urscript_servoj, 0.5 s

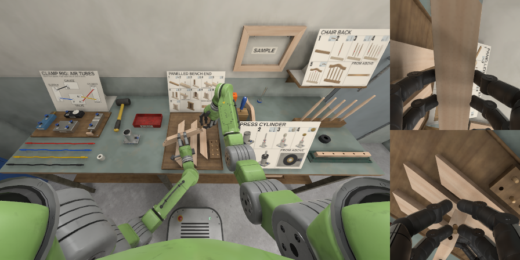R joints -7 27 26 58 144 139 -81, 610 -65 139, 0 28 -96, -76 -62 -18, 5, tips 18 -10 147, 18 10 146, -18 11 147, -18 -11 147. L joints -39 -14 7 91 75 60 86, 541 74 101, 97 21 -8, 5 15 99, 37, tips 18 25 145, 18 -27 146, -18 -27 146, -18 26 146. Torso joints 757. Base. Head 0 54. Camera 107 0 774, 58 0 -81, 0 -100 0
servoj([-0.1165, 0.4770, 0.4621, 1.0053, 2.5093, 2.4343, -1.4200]) # right
rq_move(246) # right
set_thumb([0.018, -0.010, 0.147]) # right
set_index([0.018, 0.010, 0.146]) # right
set_middle([-0.018, 0.011, 0.147]) # right
set_ring([-0.018, -0.011, 0.147]) # right
servoj([-0.6868, -0.2373, 0.1220, 1.5832, 1.3026, 1.0462, 1.4986]) # left
rq_move(181) # left
set_thumb([0.018, 0.025, 0.145]) # left
set_index([0.018, -0.027, 0.146]) # left
set_middle([-0.018, -0.027, 0.146]) # left
set_ring([-0.018, 0.026, 0.146]) # left
set_torso([0.757])
set_base([0.000, 0.000, 0.0000])
set_head([0.0011, 0.9436])

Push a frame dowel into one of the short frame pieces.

servoj([-0.1252, 0.4677, 0.4526, 1.0170, 2.5226, 2.4143, -1.4000]) # right
set_middle([-0.018, 0.008, 0.146]) # right
set_ring([-0.018, -0.008, 0.146]) # right
rq_move(210) # left
set_thumb([0.018, -0.009, 0.129]) # left
set_index([0.018, 0.021, 0.118]) # left
set_middle([-0.018, 0.021, 0.118]) # left
set_ring([-0.018, -0.022, 0.118]) # left
set_base([0.000, 0.000, 0.0002])
set_head([0.0022, 0.9434])
